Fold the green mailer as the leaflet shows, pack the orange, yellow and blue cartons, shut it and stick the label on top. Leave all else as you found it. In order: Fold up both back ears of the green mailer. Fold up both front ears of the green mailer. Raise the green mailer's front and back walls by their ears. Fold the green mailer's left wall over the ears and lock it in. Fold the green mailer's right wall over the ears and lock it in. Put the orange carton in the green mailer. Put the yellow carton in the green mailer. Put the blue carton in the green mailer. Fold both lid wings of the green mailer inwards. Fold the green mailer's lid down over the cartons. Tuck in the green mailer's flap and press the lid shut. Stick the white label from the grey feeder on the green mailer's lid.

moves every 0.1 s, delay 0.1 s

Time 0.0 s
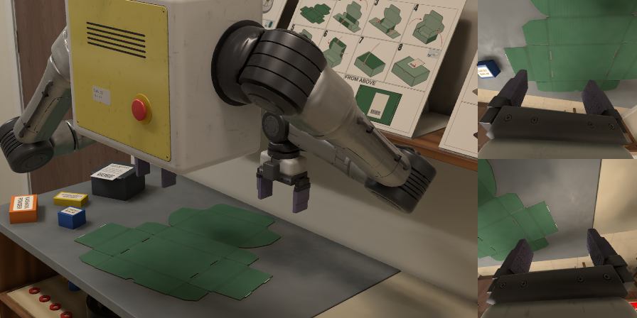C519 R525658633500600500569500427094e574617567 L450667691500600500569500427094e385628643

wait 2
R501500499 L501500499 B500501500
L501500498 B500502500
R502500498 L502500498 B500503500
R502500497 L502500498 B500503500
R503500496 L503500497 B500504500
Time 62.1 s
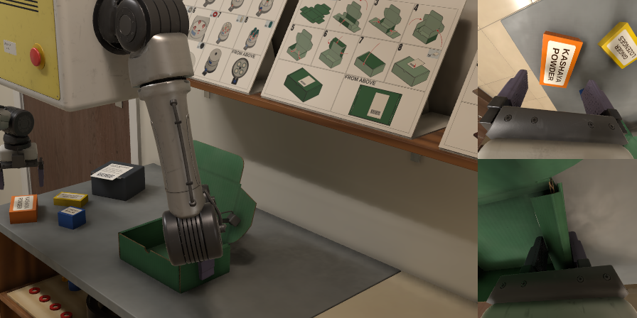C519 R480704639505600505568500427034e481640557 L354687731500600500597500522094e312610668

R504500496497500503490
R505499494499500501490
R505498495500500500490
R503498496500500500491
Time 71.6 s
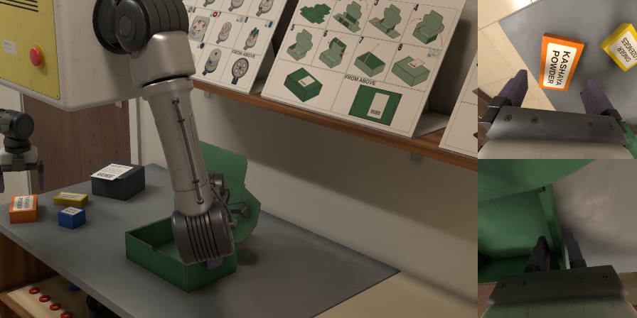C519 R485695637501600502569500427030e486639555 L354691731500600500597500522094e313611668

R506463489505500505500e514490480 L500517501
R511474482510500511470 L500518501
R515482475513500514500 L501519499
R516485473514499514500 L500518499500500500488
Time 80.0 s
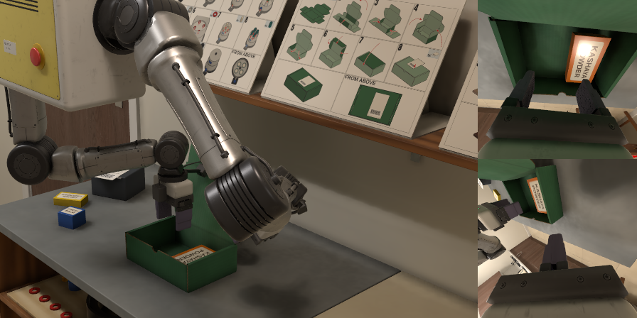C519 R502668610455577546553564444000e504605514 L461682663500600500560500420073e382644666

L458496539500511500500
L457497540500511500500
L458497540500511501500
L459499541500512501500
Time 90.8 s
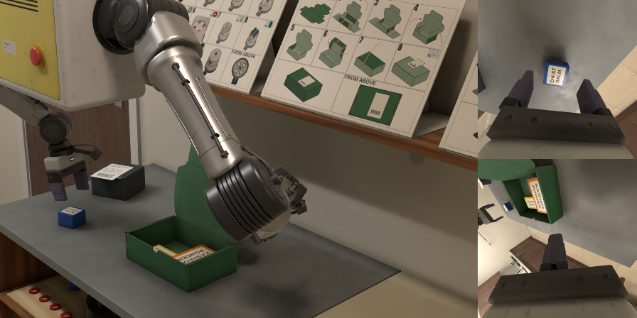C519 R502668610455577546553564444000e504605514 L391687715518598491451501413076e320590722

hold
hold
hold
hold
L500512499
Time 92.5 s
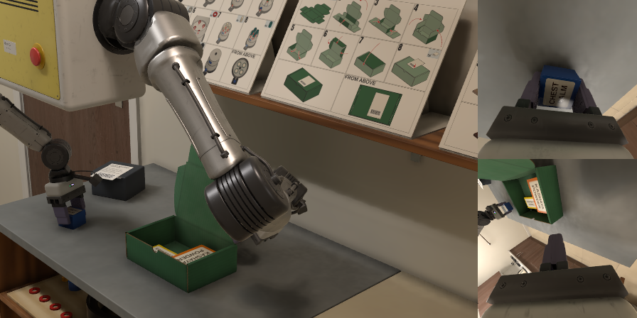C519 R502668610456577546553564444000e504605514 L391706715518598490451500413052e325603716

L500500500500500500490
L500500500500500500490
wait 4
L500483500
L501466499
L503455498
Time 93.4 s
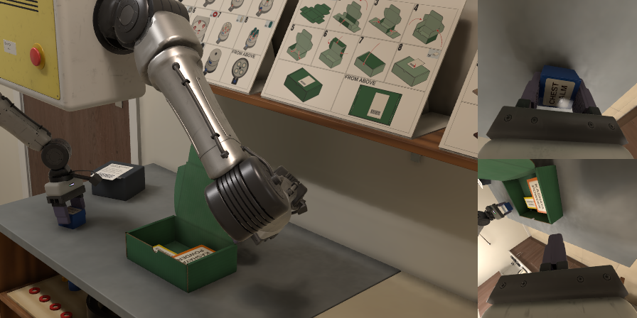C519 R502668610456577546553564444000e504605514 L391704715518598490451500413051e324601717

L508456494500499500500
L514466490499494500500
L520478487499488500500
L525488484500484500500e500521483
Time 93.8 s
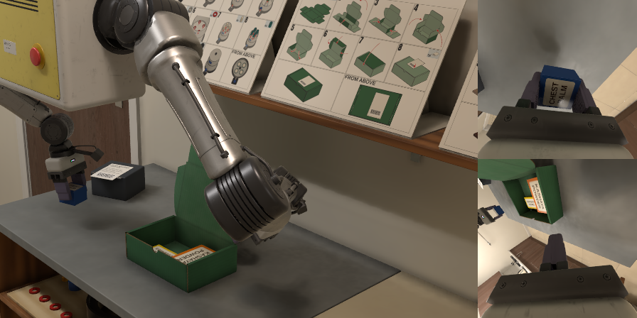C519 R502668610455577546553564444000e504605514 L394686713518598491454500411051e321591721

L529492481500482500500e502531475
L531495479500481500500e506537472
L533496479500481499500
L534497479500481499500
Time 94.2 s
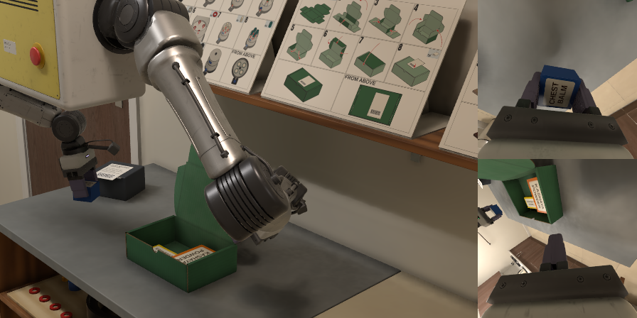C519 R502668610455577546553564444000e504605514 L405682706520598495477500403051e322602712

L534497478500481500500
L534497477500481500500
L534497478500481500500
L533497479500481500500
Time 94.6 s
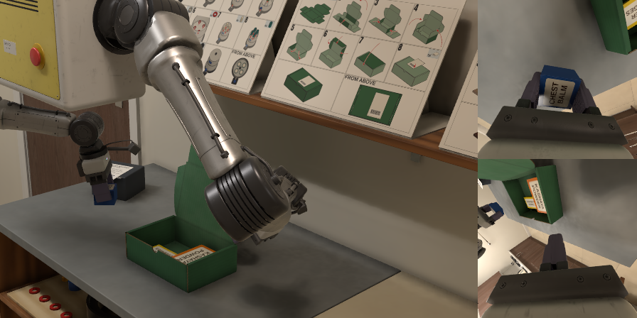C519 R502668610456577546553564444000e504605514 L419681697521598501505500400051e330619699

L533498479501481500500
L535499479501482500500
L537500479500482500500
L541501478500482500500
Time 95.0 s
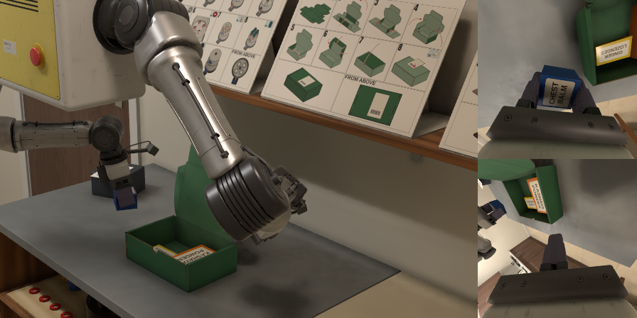C519 R502668610456577546553564444000e504605514 L433680688519598507532501405051e342632684

L545502476500482500500
L549503475500482499500
L548504476500483499500
L541504480500485500500
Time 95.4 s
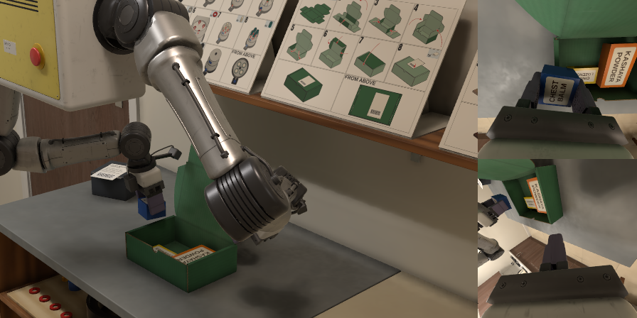C519 R502668610456577546553564444000e504605514 L451681679517598512555500417051e362642669

L532503484500488500500
L518501491500493500500
L506500497
hold
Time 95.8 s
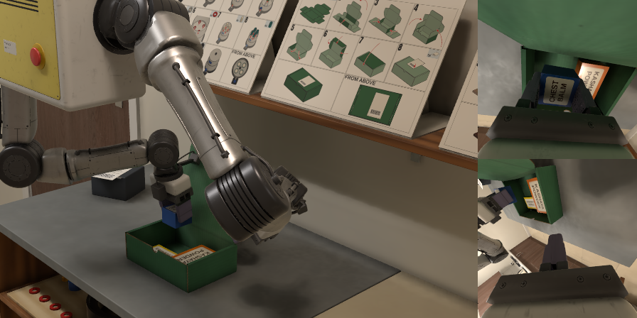C519 R502668610456577546553564444000e504605514 L465682672515598515569500428051e377644659

hold
hold
hold
hold
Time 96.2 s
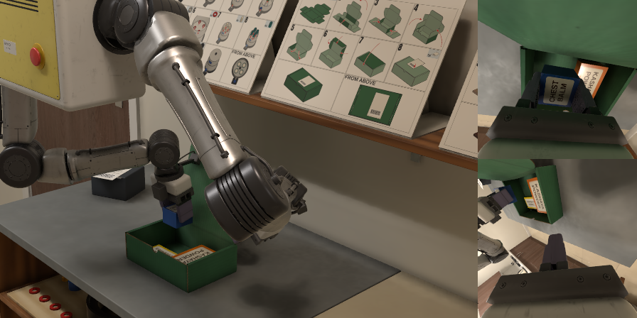C519 R502668610456577546553564444000e504605514 L465682672515598515569500428051e377644659

L500517501
L500534501
L500543500
L500541500
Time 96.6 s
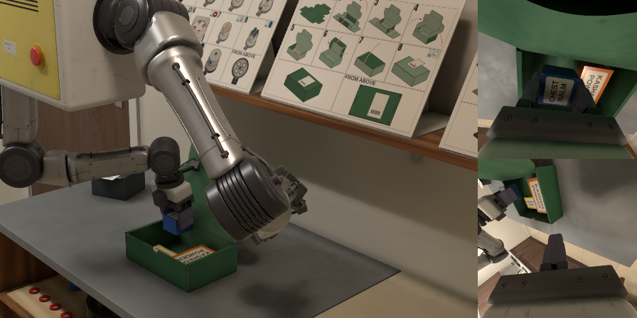C519 R502668610456577546553564444000e504605514 L465689672515598515569501428051e377644659

L500534500
L500525500500500500510
L500513500
L500506500
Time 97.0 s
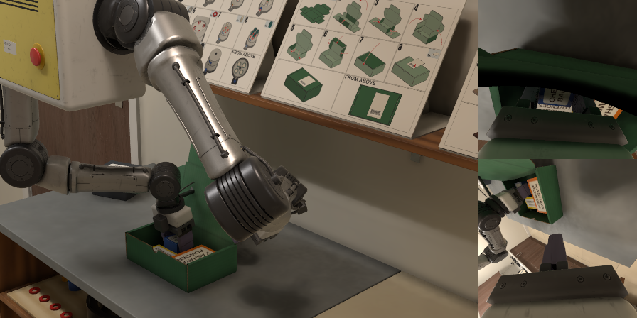C519 R502668610456577546553564444000e504605514 L465704672515598515569501428051e378644660

hold
hold
L500501500500500500500
hold
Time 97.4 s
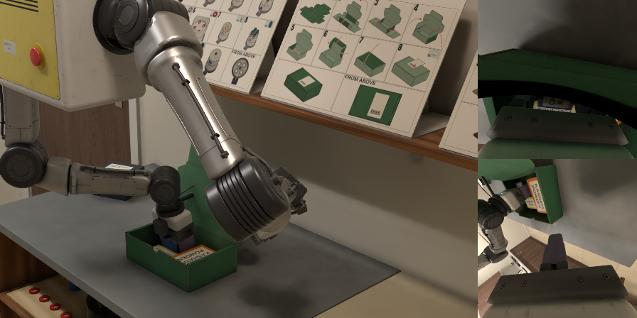C519 R502668610456577546553564444000e504605514 L465706672515598515569501428061e379644660

hold
hold
hold
R494501508500501495500 L498484497e495500501
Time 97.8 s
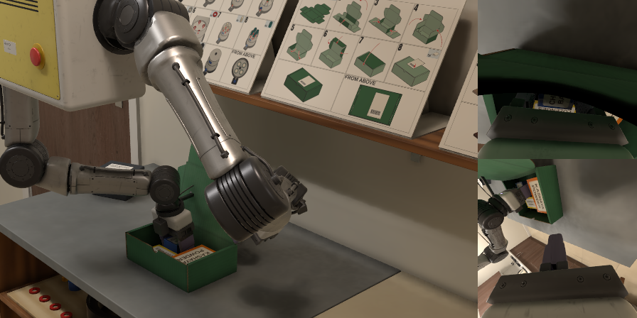C519 R502668610456577546553564444000e504605514 L465705672515598515569500428061e378644660

R487501516501503490500 L495468495e490499499
R483500522501503487500 L492456494e488499496
R483501521501503487500 L491454496499500500460e489498496
R485500521501504486500 L488461504495500498460e484498503
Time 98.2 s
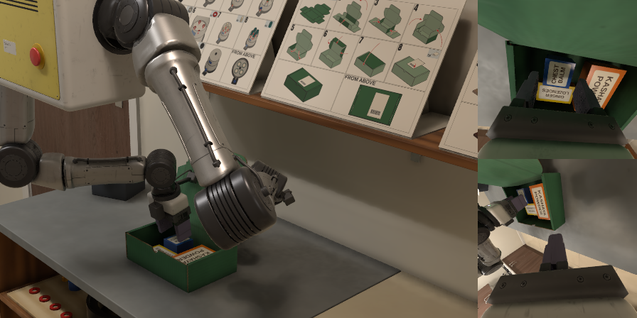C519 R497668617468582548559557443000e500610515 L463692670515598515569500428061e375644659

R484500522501504486500 L483471515491501495460
R482501523500504486500 L477481525487502493500
R483500524500504487500 L476485530485502492460
R485500523501504487500 L476486532484502492460
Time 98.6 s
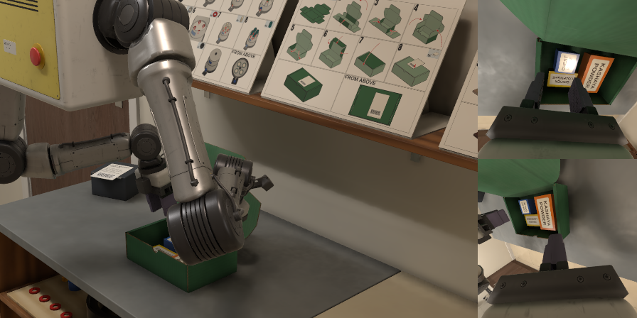C519 R490668626487586550566545440000e488620521 L455680677523597500567485428040e366643663

R485501523501504486500 L476486532483502492465
R484501525500504486500 L476487531483502492500
R483501529500504487500 L478488532484502492500
R483501532501503487500 L487489533485501492500
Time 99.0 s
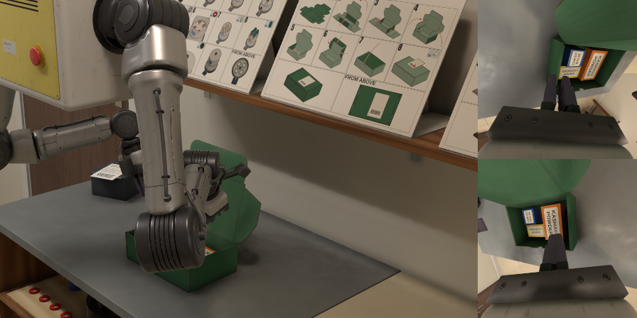C519 R483668636507586551570532436000e473630529 L445675690533591477562460432004e354639673

R482502533501503486500 L499491534487501493500
R482502533500504486500 L515495536490501494500
R482502534500504486500 L527500538492501496500
R483502535501504486500 L535502538493501497500
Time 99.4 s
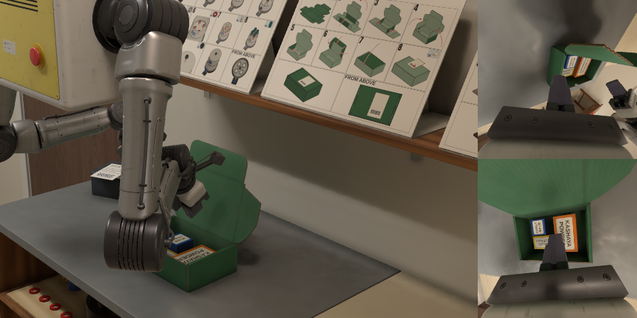C519 R476669650526582551572519433000e458637543 L447672704541582461556443440000e353637684

R483502534501503487500 L537502535494501497500
R484502533501503488500 L535502521496500497500
R487501532500503488500e481504532 L532502505497500498500e533504504
R492501528500503490500 L527502489
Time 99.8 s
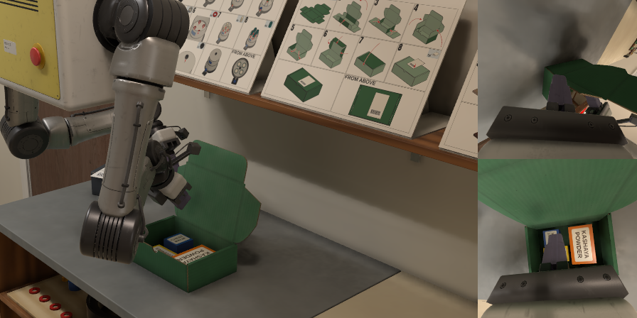C519 R469670664543575550571506430000e445640558 L462673716544577454553437444000e369638695

R496501524500502492500 L519500480
R498501515 L502498477
L485497478
L477496481
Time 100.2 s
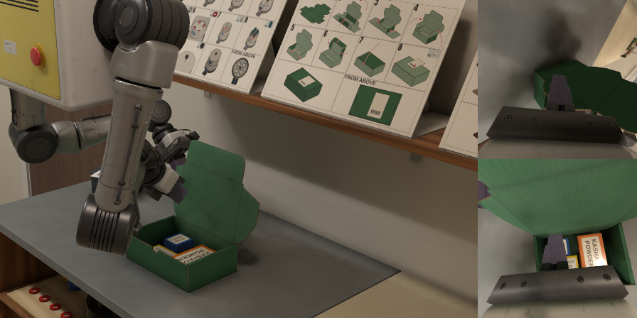C519 R467670673551571549569500428000e441641568 L467672709544577454553436444000e375640692

R500500499 L478497482
L480499483
L481502483
L483503484
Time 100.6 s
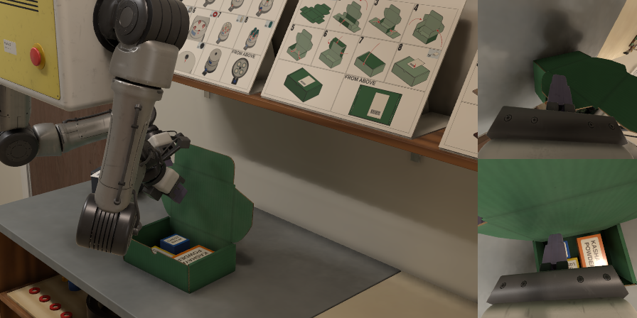C519 R467670672551571549569500428000e441641568 L458671701544577454553436444000e365640687

L487504485
L492503487
L495502488
L497502488
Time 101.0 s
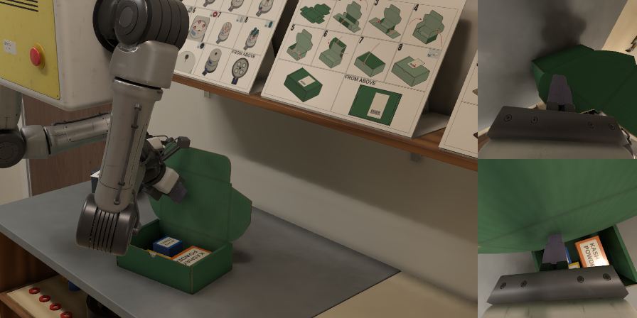C519 R467670672551571549569500428000e441641568 L453673696544577454553436444000e359639682

L499502489
L500502493
L500500500
L498498512
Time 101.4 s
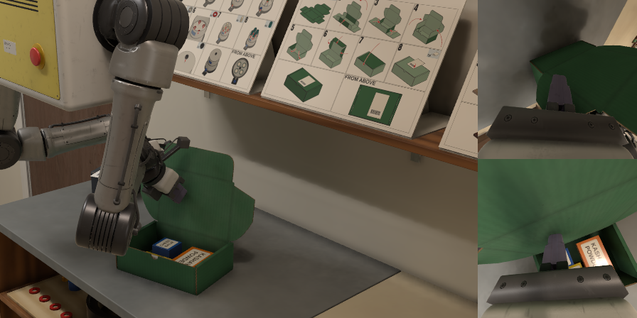C519 R467670672551571549569500428000e441641568 L452674692544577454553436444000e357639680

L497496523e502499511
L497494529
R501500497 L499493528
R505500484 L501492527
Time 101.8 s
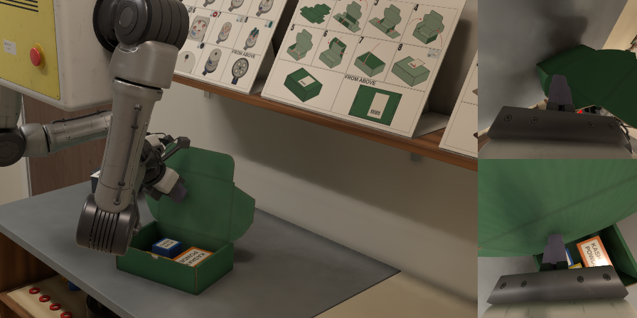C519 R467670672551571549569500428000e441641568 L451672701544577454553436444000e358639684

R510500469 L501492525
R515501463500499503500 L501494515
R518501466500498507500e521496466 L500498505
R521501473500497511500e530498472
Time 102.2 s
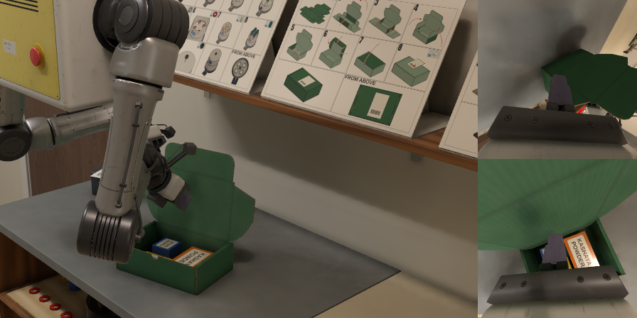C519 R472671660548572549570502429000e443640558 L451669709544577454553436444000e360638690

R522501477499496515500e535498477
R523501480499495518500e539497480
R523500481499495518500e542495481
R523500481499495518500
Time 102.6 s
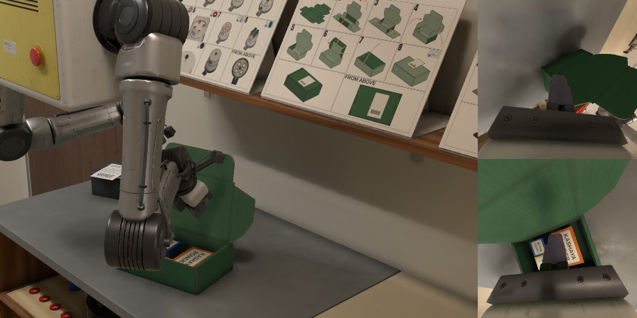C519 R481671651528581551572517433000e457639547 L451669710544577454553436444000e360638690

R523499480499495518500
R523500480499495519500
R523500480499495519500
R523499481500495518500
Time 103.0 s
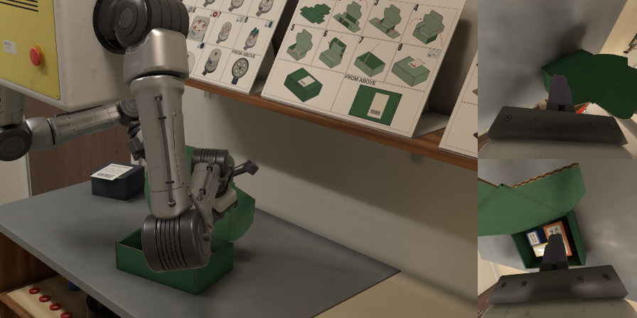C519 R491671643502586551570535437000e475635539 L451669709544577454553436444000e360638690

R522499481500495518500
R522499480499495518500
R523498480499495518500
R523498483499495518500
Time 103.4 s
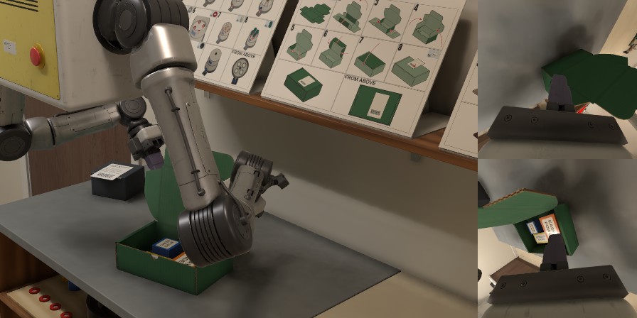C519 R500670635477584549563551442000e492627533 L451669709544577454553436444000e360638690

R523498487499496518500
R525498500500497514500
R525498512500498508500
R523499523 L500500501
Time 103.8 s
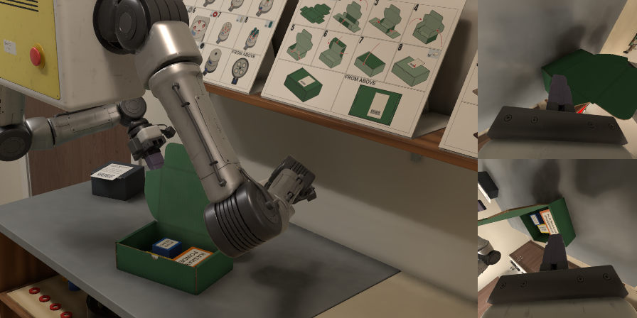C519 R510669632457577547553564444000e503622532 L451669709544577454553436444000e360638690

R520500526
R512501518
R505500507
hold
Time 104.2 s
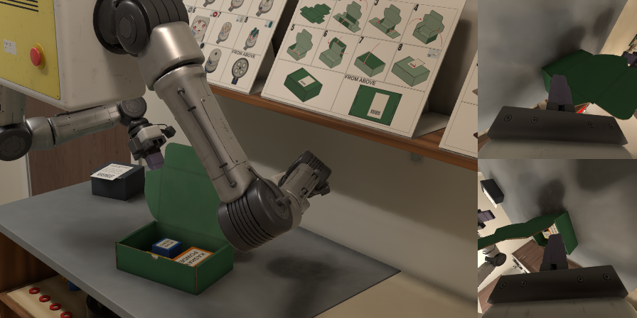C519 R517669640456577546553564445000e508625543 L451669710544577454553436444000e360638690

hold
hold
R489503492498499494530 L502503502
R478507484496497488500 L503506504500501500500
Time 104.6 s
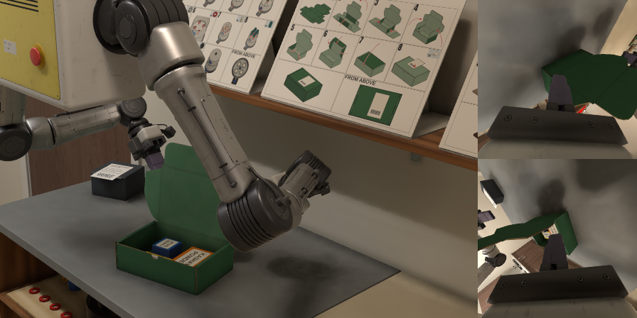C519 R517669640456577546553564444000e508625543 L451669710544577454553436444000e360638690

R470509479494496484500 L504508505
R471509480494496483500 L504507505
R471509484494496483500 L505507506
R471510487494497483500 L504507505500501500500
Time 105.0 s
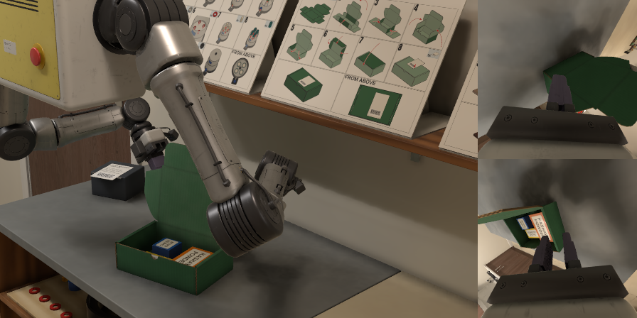C519 R506673632473589538569545443025e504623535 L453672712544577453552436444000e362638692

R471512492494497483500 L504508506
R471514496494496484500 L504507505
R472515501494496484500 L505505501
R473516504494497483500 L506502497
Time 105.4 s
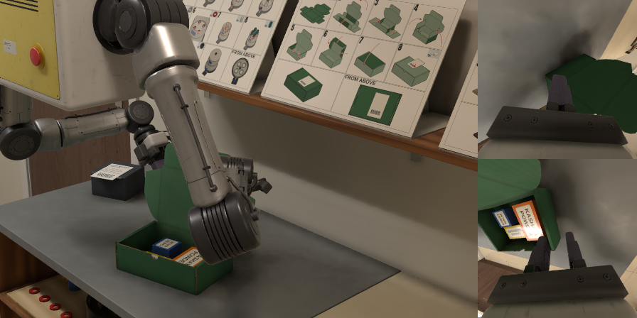C519 R493678629493595529580522444030e495626533 L455675714543577453552436443000e365638693

R475519504495497484500 L506501494
R479521503495497487500 L506501494
R488526502497498492500 L506501494
R495530501 L506501494
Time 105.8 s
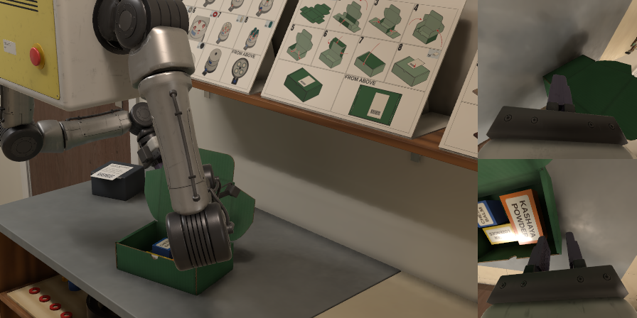C519 R484686630512597522585501447030e485632538 L457676711544577453552436444000e367639692

R499531500 L506501494500501500500
R499528499500500500500 L506501494
R500518500 L504501497
hold
